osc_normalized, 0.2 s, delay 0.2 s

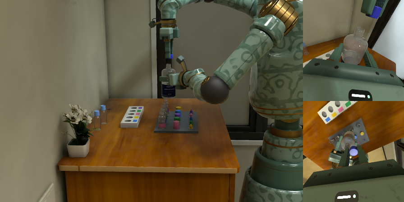R 502 -67 293, -1 -1 -100, -10 -99 1, 24. L 502 -45 195, 71 -70 -13, -70 -71 0, 59. Base. Camera 143 1578 520, 25 -93 -25, -97 -26 -2

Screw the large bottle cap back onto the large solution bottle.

[-0.001, 0.011, -0.008, 0.000, 0.000, 0.000, 0.74, 0.000, 0.000, 0.000, 0.000, 0.000, 0.000, 0.03, 0.000, 0.000, 0.000]
